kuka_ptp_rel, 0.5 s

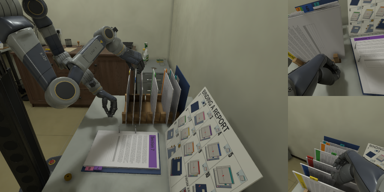R joints 31 37 -67 104 12 -77 71, 536 -47 275, 17 41 -90, 95 -30 4, 13, tips 15 33 124, 21 61 125, 4 61 125, -13 62 121, -27 64 109. L joints 19 16 -84 82 -10 -55 85, 381 -104 50, -7 -39 -92, -99 -6 10, 0, tips 15 -42 124, 22 -51 126, 4 -49 125, -12 -51 122, -28 -53 109. Torso joints 680. Base. Camera 339 -854 561, 26 84 -48, 96 -29 1

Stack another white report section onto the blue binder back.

R: PTP_REL {A1 -1.11, A2 -0.88, A3 -1.38, A4 -2.71, A5 -2.20, A6 3.21, A7 -0.70}
R: GRIP(13.2)
L: GRIP(0.3)
